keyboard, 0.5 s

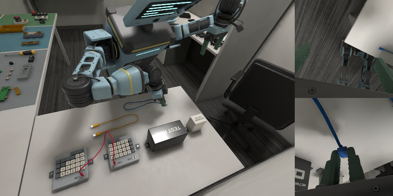R 134 560 498, 42 91 -5, 16 -2 99, 14. L 356 317 677, 0 100 0, -81 0 -58, 110. Base. Camera 628, 6 73 69, 100 -8 0

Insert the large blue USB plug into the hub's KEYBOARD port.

R> a16 r3 s49 k4 e33 l1 x14
